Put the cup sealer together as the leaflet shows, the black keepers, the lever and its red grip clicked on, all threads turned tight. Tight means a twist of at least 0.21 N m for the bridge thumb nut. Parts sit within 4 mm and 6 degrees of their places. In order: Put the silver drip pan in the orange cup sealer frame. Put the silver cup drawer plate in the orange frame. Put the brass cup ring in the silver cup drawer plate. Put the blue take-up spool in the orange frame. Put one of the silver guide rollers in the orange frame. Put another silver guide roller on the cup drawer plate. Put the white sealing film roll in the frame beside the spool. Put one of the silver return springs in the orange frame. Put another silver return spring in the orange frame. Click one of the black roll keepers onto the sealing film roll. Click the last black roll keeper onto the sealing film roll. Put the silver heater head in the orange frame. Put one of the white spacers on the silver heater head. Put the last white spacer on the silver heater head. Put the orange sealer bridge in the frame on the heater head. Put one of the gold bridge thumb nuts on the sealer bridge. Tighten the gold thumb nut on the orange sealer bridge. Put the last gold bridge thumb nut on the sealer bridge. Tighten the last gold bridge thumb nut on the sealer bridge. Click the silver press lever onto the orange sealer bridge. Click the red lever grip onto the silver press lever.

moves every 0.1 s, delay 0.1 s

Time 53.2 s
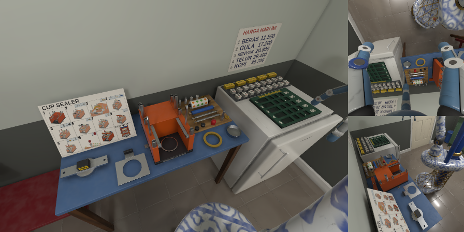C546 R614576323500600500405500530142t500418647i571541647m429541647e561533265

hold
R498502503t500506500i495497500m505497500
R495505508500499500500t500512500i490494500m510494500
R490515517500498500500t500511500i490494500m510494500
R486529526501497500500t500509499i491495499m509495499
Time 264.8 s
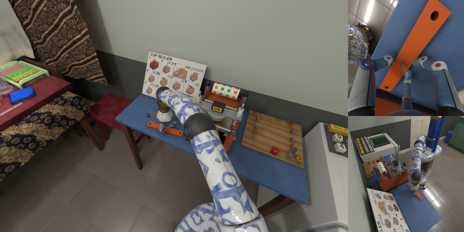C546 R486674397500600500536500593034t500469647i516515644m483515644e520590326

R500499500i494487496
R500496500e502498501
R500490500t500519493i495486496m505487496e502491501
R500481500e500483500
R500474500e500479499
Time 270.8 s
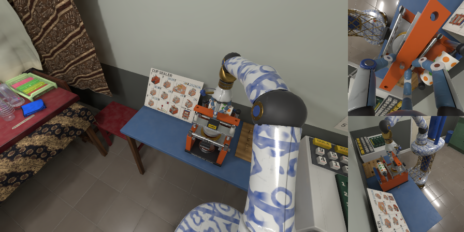C546 R552630385496600493545508589033t500468647i514515644m485514644e554556309

R500500499500498500500i494487495
hold
R500502500
R500504500
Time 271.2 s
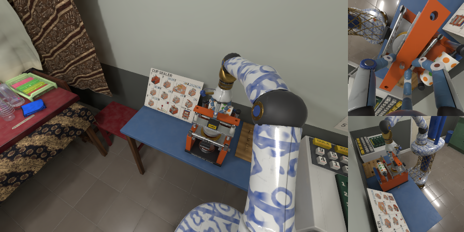C546 R552631385496600493544508590033t500468647i514514644m485514644e554556309

R500506500
hold
R500500499
hold
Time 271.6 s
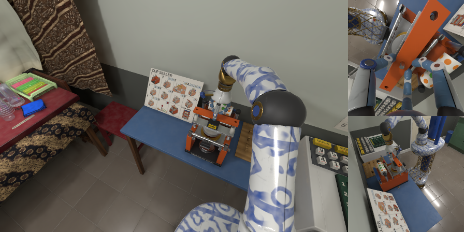C546 R552633385496600493544508590033t500468647i514514644m485514644e554556309

hold
Ri494487495m507489495
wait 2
R501500500
R501502500499501500500
R500506500
R500509500i493490495m507490495
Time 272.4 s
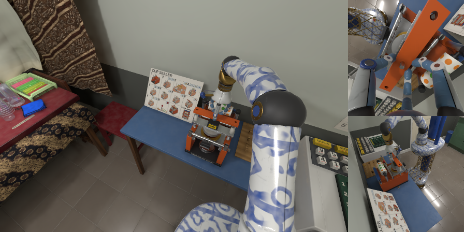C546 R552634385496600493544508589033t500468648i514514644m485514644e555556310

R500510500
R500509500
R500505499
hold
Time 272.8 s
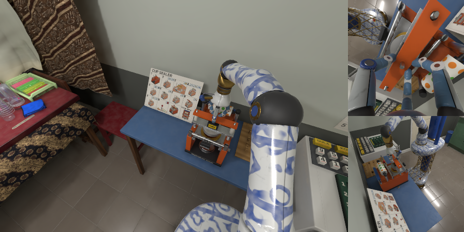C546 R552638385496600492544508589033t500468647i514515644m485514644e555558311

hold
hold
R500499500
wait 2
R500500500t500510497i496494498m504495498
Rt500500501i499500500m501500500
Rt500499500i501500500m499500500
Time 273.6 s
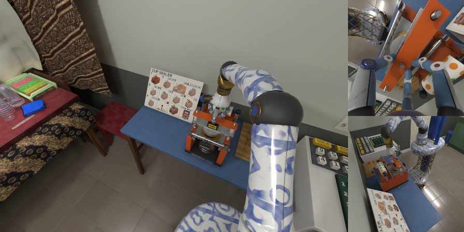C546 R552639385496600492544508589033t500468647i514515644m485514644e555558311

R501496500t500499499i502500500m498500500
R501485501t500499499i503501500m497501500
R501473502t500498499i503501500m497501500
R501473501t500493499i512504501m489504501
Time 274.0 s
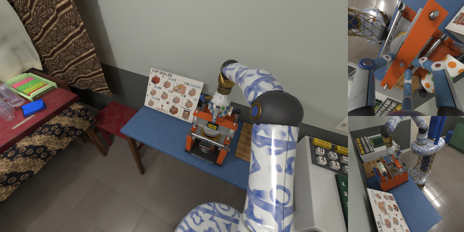C546 R552638386496600492544508589036t500465648i515516644m484515644e555557310

R501480501t500492499i517505502m484505502
R500489500t500496500i515504502m485504502
R500496500t500499500i510502501
Rm495501501
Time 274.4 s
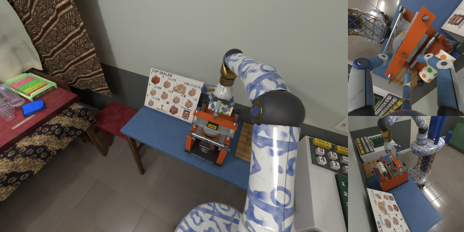C546 R552627386496600493544508589060t500458647i530520646m470520646e554556310

hold
hold
hold
B501500500
B506500500
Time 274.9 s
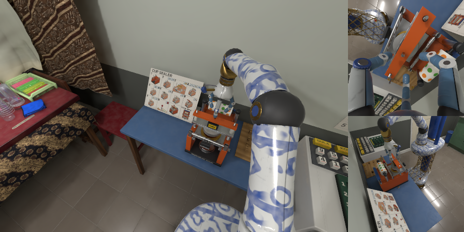C546 R553627386496600492544508589066t500459647i535521646m465521647e554556310

B513500500
B519500500
B525500500
B530500500
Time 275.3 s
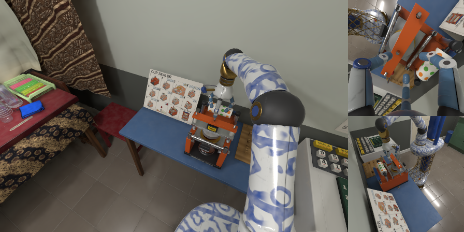C546 R553627386496600492544508589066t500459647i535521646m465521647e554556310

B534500500
B538500500
R500500500 B540500500
B540500500
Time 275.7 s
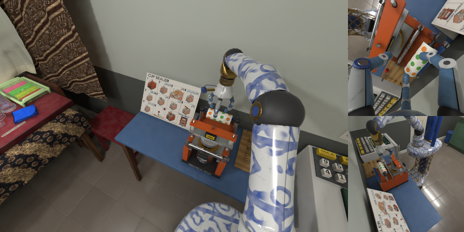C546 R553627386496600492544508589066t500459647i535521646m465521647e554556310

B540500500
B538500500
B535500500
B531500500
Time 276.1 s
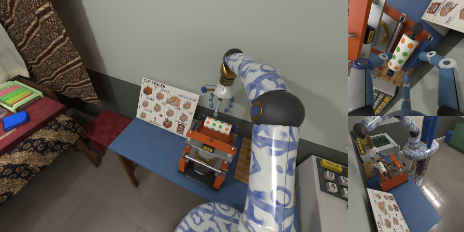C546 R552627386496600492544508589066t500459647i535521646m465521647e554556310

B526500500
B520500500
B514501500
B507501500
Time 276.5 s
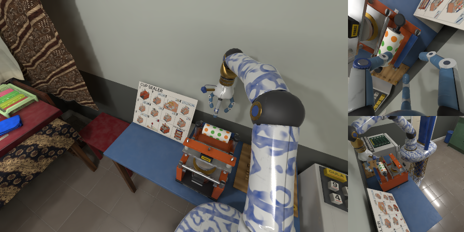C546 R552627386496600492544509589066t500459647i535521646m465521647e554556310

hold
hold
hold
hold
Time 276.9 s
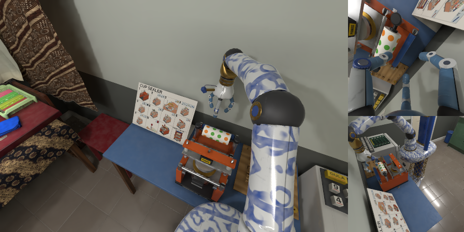C546 R552627386496600492544508589066t500459647i535521646m465521647e554557310

hold
R501499498t500501500m500499500
R505496493t500506500i495497500m504497500
R511493485t500510500i492495500
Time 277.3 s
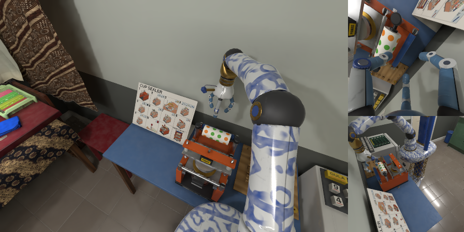C546 R553627386496600492544508589066t500459647i535521646m465521647e554556310

R520493473t500505500i496497500m504498500
R527495463t500505500i497498500m504498500
R531497459500501500500i498499500m504498500
R533498459499503500500t500503499m503498499
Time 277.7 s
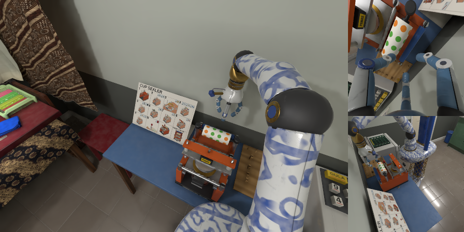C546 R561625375496600493544508589052t500467647i529517646m469518647e557548300

R534498459499505499500t500507498i491495498m508495498
R534499460499506498500t500501500i499499500m502499500
R535500460499507498500t500504499i495497498m506496498
R535500461499508499500t500496501i503502501m498501501
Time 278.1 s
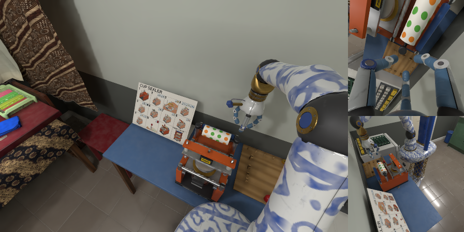C546 R576624357497600493550507586040t500473645i524514645m475514645e559540286

R536501461500509499500t500497501
R536502462500510498500
R537503462499510498500
R537504463499510498500
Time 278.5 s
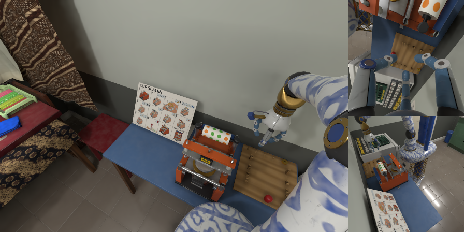C546 R590625343498600494560506580044t500470646i526515646m474515646e559536275

R537506463500510498500
R538508464500510497500
R538511465500510498500
R537514466500511498500
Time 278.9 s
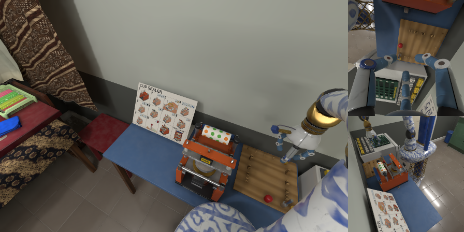C546 R608628324500600495573504568045t500469647i526516646m474515646e561534270

R536518467500511497500
R536522469500511497500
R533527472500511498500
R531533475501510498500
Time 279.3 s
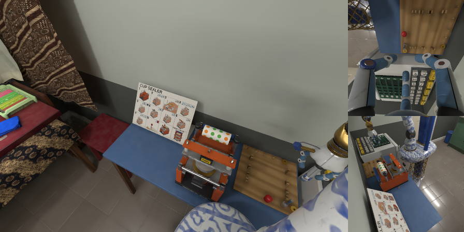C546 R625636310502600495583501555045t500469647i526516646m474515646e567535269

R526539479501510498500
R521544483501510498500
R516548488501509497500
R512550492501509497500
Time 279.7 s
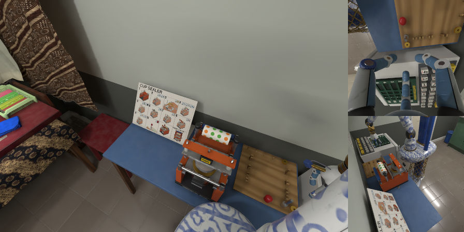C546 R636653301502600496591500542045t500469647i526516646m474515646e577541274

R507551495501508498500
R504552497501508498500
R502551499501507498500
R500549501501506498500
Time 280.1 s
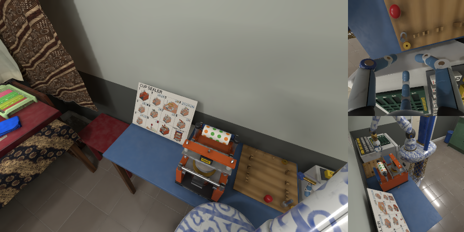C546 R641675298504600496595497530045t500469647i526516646m474515646e589550281

R500539501
R500528501501501499500
R499515501
hold
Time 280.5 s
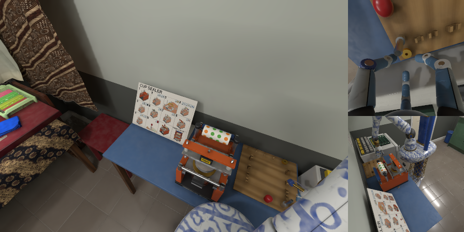C546 R641691297505600497597496524045t500469647i526516646m474515646e598560286

R499500500500500500500
hold
hold
R501510501t500503500i499499500m502499500
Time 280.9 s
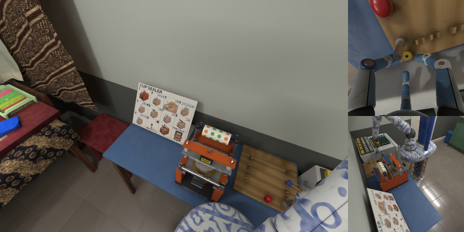C546 R641694298506600497597495524045t500469647i526516646m474515646e599561286

R501521502501500500500t500505500i497498500m504498500
R502522501t500505500m504498500
R501517500t500505500i497498500m504498500
R500510500t500505500i497498500m504498500
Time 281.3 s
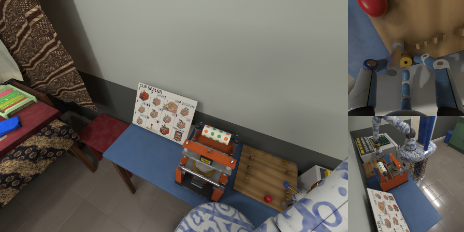C546 R641702298505600498597495524037t500474647i524514646m477513646e603566287

R500503500t500505500i497498500m504498500
Rt500505500i497498500m504498500
Rt500505500i496498500m504498500
Rt500505500m504498500
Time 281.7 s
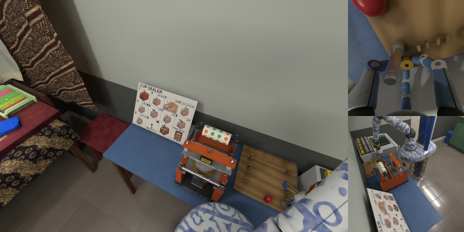C546 R642703298505600498597495524028t500480647i521512646m481511647e604568288

Rt500501499i499500499m501499499
Rt500510495i488493494m513492493
Rt500519490i477486486m524486485
R500497500t500525486i470483480m530482479
R500485500500498500500i471484481
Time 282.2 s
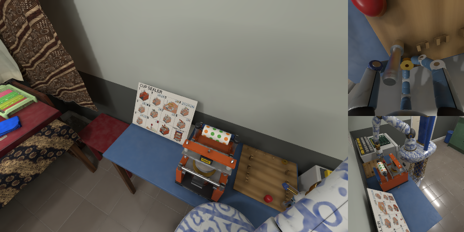C546 R642703298505600498597495524022t500483646i518510645m483510646e604568288

R500471500499494501500t500523486
R497459499499485501500i472485482m530482479
R493452498499475501500
R488450495498469502500
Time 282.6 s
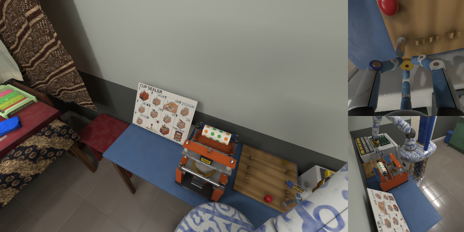C546 R641689298505600498592496540022t500484645i518510645m483510646e599559284

R484451495498466503500
R480453495498464503500
R478457495498463502500
R476460496499463502500
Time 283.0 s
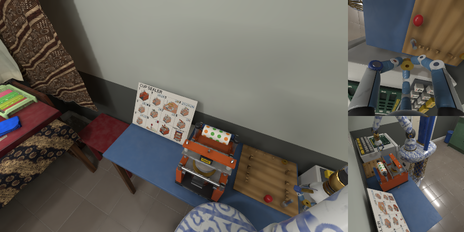C546 R633668296504600498560499580022t500484645i518510645m483510646e586545273

R475463497499463503500
R475465498498463503500
R475467499498463503500
R474468500499463503500
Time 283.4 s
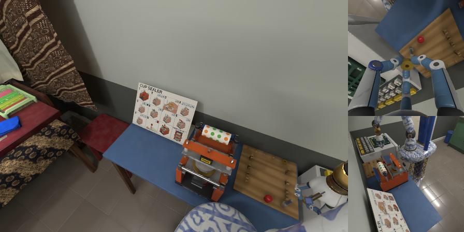C546 R624654294503600498515501599022t500484645i518510645m483510646e572536263

R473469501500463503500
R472470502500463503500
R471472503499463503500t500522487i472486481m530481478
R471473505499463503500
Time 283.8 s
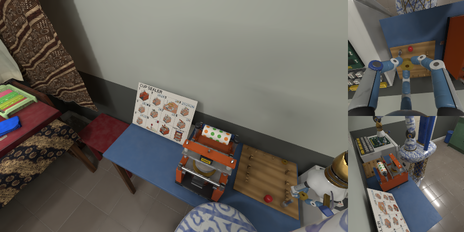C546 R610639294501600498454502589022t500484645i518510645m483510646e557531256

R471474507500463503500
R470475508501463503500
R468476509501463503500
R467478511500463503500
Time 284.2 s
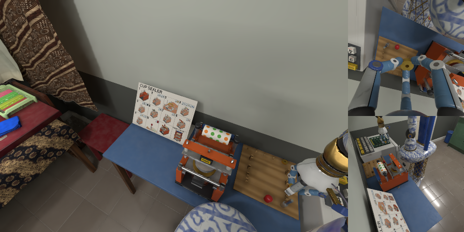C546 R597627297499600498414500551022t500484645i517511645m483510646e543530251

R466480514501463502500
R465482517501463502500e483502491
R463483519501463503500
R462487524501463503500
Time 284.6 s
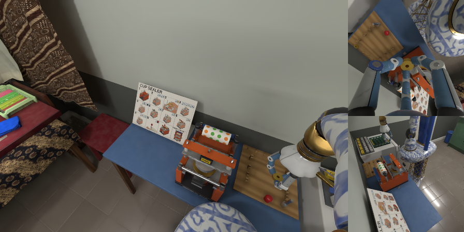C546 R582619303499600498400499498022t500484645i517511645m483510646e534531246

R462492527502463503500
R461498532502463503500
R463506535502465503500
R470516532502470503500
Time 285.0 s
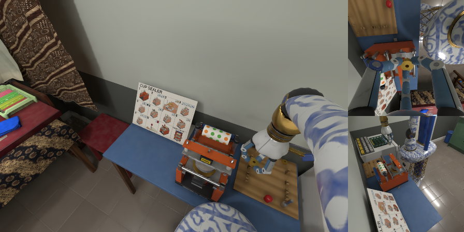C546 R565617315497600498416496446022t500484645i517511645m483510646e535531245

R479524525502475502500
R489526515502484502500
R496524506502492501500
R499514501501496501500
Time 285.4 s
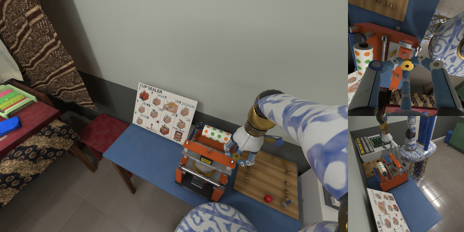C546 R558625324495600498436495423022t500484645i517511645m483510646e543530253

R499504500
hold
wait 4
Rt499522488i472486483m531483478
hold
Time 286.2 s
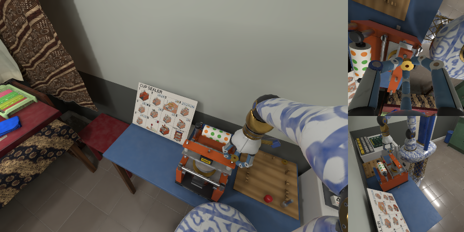C546 R557629324494600498439495421022t500484645i517511645m483510646e544530254

R501500501
hold
hold
hold
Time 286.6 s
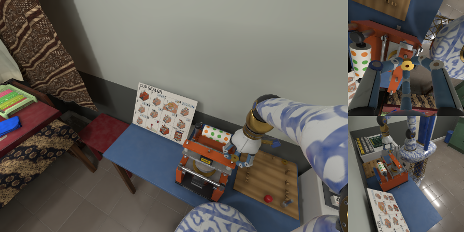C546 R557629324494600498439495421022t500484645i518511645m483510646e544530255

R501500502501500499500
R503500504
R502501502
R501503501
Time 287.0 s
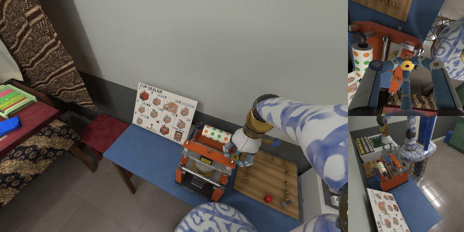C546 R558629325495600499439496421022t500484645i518511645m483510646e544530255

R500506500
R500509500
R500511500
R500510499
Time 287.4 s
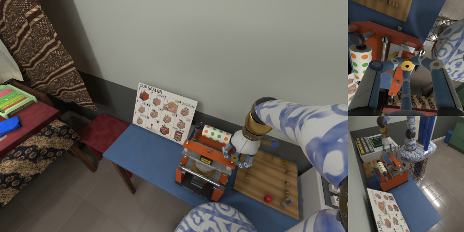C546 R558632326495600499439496421022t500484645i518511645m483510646e546531256

R500510499t500522487i472483481m529483480
hold
hold
hold
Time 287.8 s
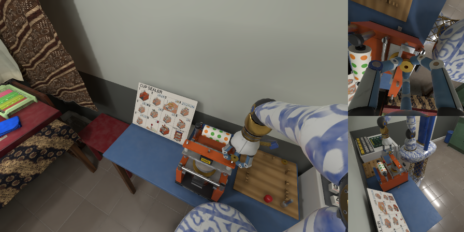C546 R558633326495600499439496421021t500483646i517508644m483510645e546531257

hold
Rm529481478
hold
hold
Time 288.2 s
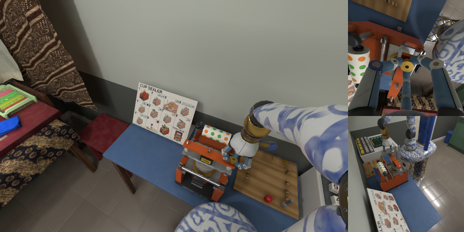C546 R558635325495600499439496421021t500484645i518509645m483511646e547531257

R501499500500523500500
R502500499500547500500
R501500499501555500500
R501499499500555500500
